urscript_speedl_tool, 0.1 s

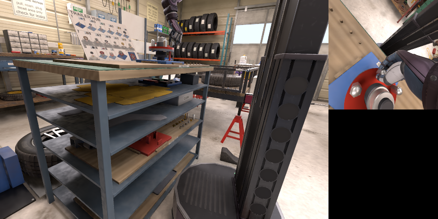R 40 -86 930, -34 93 15, 85 37 -37, 13, tips 15 27 104, 19 51 104, 4 55 104, -8 34 53, -17 33 48. Base. Camera 891, 2 30 95, 100 -5 0

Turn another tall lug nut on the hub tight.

speedl(in_tool([0.009, 0.000, 0.000, 0.03, 0.53, 1.16]), a=5)
rq_move(254)
set_thumb([-0.001, 0.032, -0.013])
set_index([-0.001, -0.014, -0.003])
set_middle([-0.001, -0.011, -0.001])
set_ring([0.000, 0.000, 0.000])
set_little([0.000, 0.000, 0.000])
set_base([0.000, 0.000, 0.00])
